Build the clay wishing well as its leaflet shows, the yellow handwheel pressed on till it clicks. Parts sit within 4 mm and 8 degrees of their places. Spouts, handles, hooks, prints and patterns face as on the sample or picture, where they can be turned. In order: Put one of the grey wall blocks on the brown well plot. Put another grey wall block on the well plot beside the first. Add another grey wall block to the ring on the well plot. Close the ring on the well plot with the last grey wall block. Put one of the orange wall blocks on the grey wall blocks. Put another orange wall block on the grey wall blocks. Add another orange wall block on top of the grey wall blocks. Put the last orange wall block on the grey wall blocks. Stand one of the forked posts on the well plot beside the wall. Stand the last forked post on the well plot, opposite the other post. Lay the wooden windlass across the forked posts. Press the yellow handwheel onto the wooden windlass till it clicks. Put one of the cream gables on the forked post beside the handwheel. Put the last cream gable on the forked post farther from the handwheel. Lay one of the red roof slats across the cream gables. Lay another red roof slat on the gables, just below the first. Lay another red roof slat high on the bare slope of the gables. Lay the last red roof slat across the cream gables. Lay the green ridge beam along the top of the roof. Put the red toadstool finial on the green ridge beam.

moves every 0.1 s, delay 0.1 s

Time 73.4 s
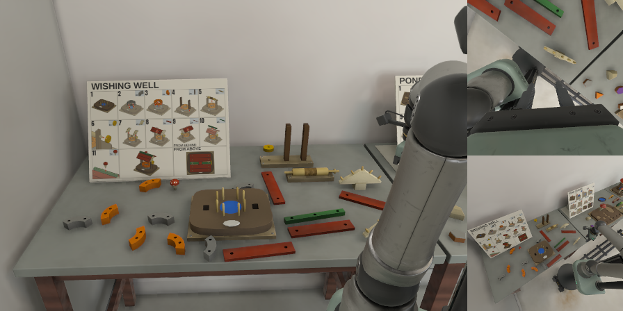C530 R599630430500600500573500569043e566547350

R452510519500505500500e505497508
R452509519501505500500e502497512
R453509520501506501500e501497516
R453510520500506501500
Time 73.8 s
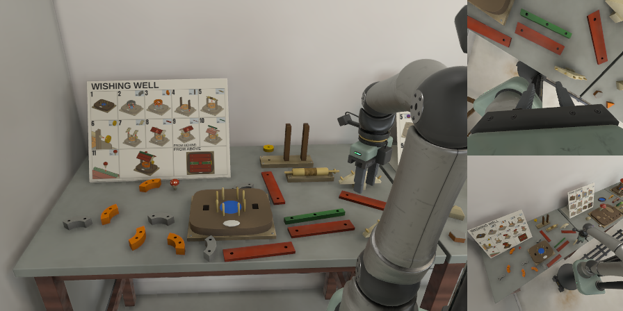C530 R578634439501600500578499562043e567546353

R452510520500506501500
R452509519501506501500
R453509519501505501500
R452510520500505501500
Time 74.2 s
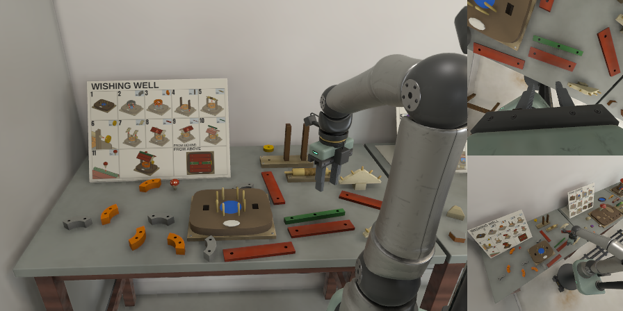C530 R557638448501600500584500555043e568545363

R452510520500506501500
R452509520500506500500
R452509520500506500500
R453510520501506501500
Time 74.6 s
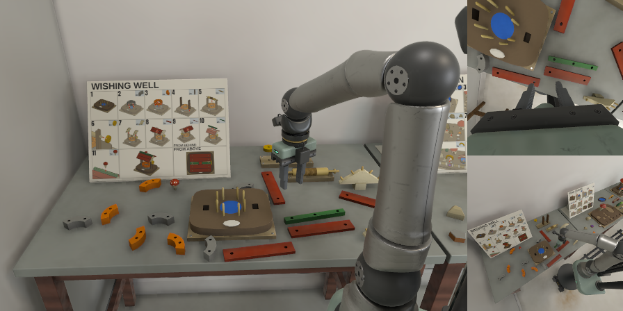C530 R536643457501600499588500547043e568544380

R453510519501505501500
R454510518500505501500
R458509517500505501500
R465507514501505500500e490510531
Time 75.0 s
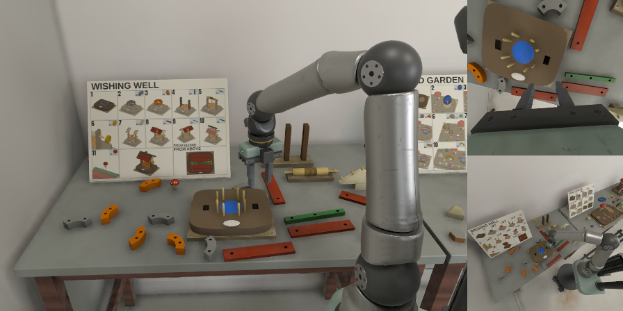C530 R515647465500600499592500539043e565548398

R475505510501503500500e493508522
R486503506
R494501502500501501500
hold
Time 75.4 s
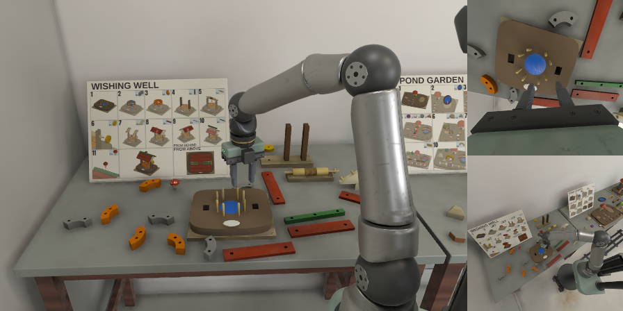C530 R506649469500600500593500536043e561551409

R500500501500500500500
hold
R500500499
R498502496
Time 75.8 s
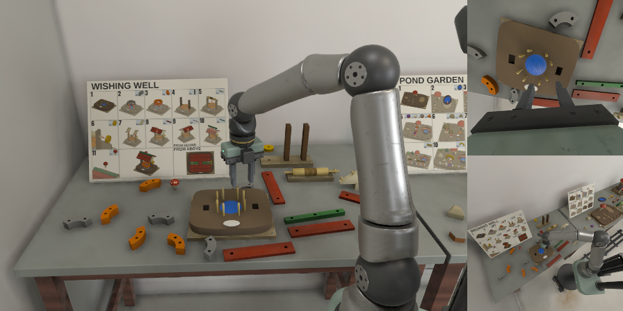C530 R505649469500600500594500535043e561552409

R494505491
R488511484500501500500
R483516476
R479519470500501500500
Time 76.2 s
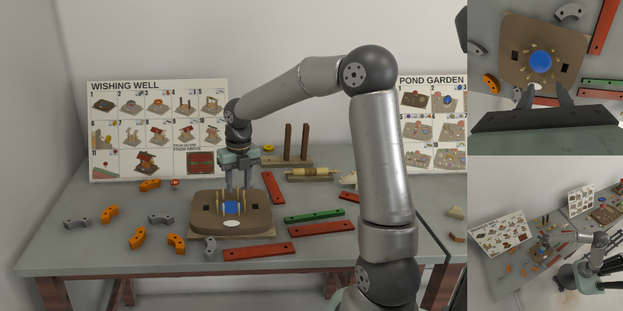C530 R502653464500600500594500534043e559552408

R476521467500501500500
R475522465500501500500
R475522466500502500500
R478520470
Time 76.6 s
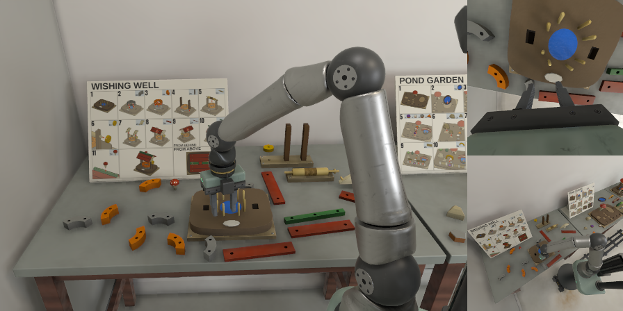C530 R491662449500600500595500533043e554552408

R482516475
R488510483
R493506490500501500500
R497503496
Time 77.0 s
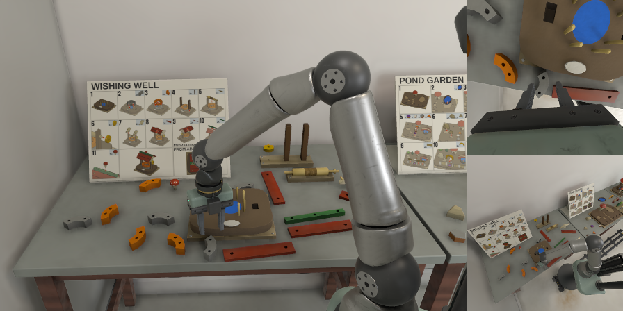C530 R483668440500600500595500531043e548554408

hold
hold
R501506501500500501500
R501514501
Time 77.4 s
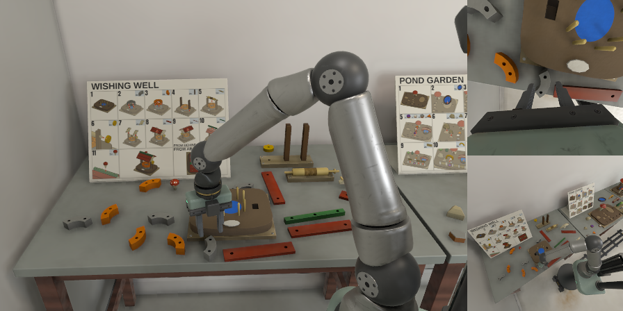C530 R483669439500600500595500531043e547554408

R500521501e494508513
R500525500
R501521500
R500513499
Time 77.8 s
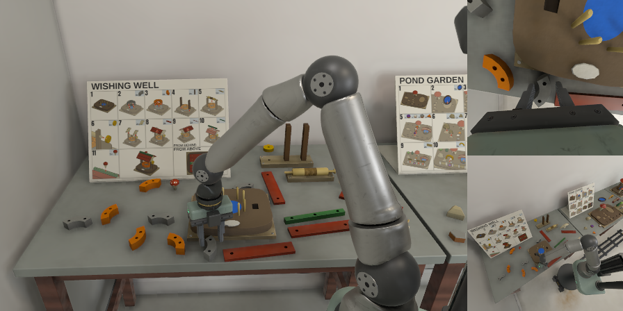C530 R483679439500600500595500531043e544557413

R500506500
hold
hold
R499499500500501500470
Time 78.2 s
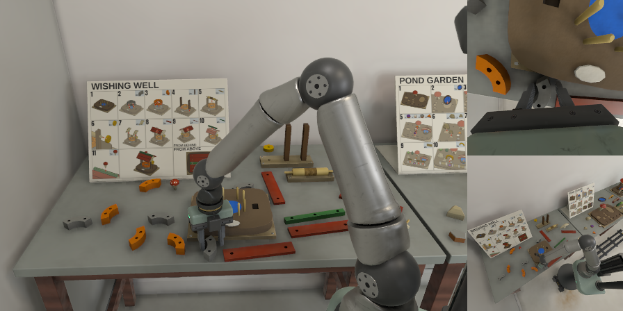C530 R483681439500600500595500531043e543559415

hold
R500500500
hold
R500499500
R500494500
R500488500
